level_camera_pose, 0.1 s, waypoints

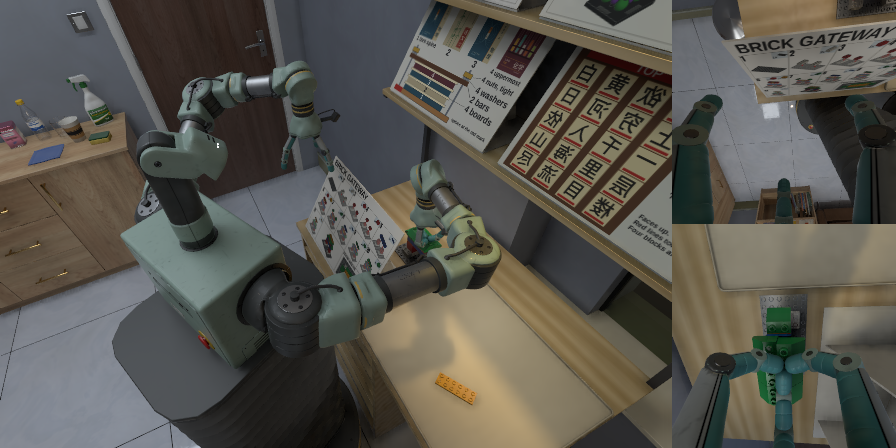R 210 809 736, 8 100 -2, -99 8 12, 4, tips 0 -10 133, 9 5 132, -8 5 132. L -125 608 913, 0 100 0, 76 0 -65, 142, tips 0 82 147, 71 -41 147, -71 -41 147. Base. Camera 944, -5 70 71, 100 8 0
R553702434508600498401508512004t500500500i500500500m500500500 L469652478500600500576500435142t500500500i500500500m500500500 B500500500

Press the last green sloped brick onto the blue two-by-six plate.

R553703434507600498401507512000t500503498i496497497m504497497
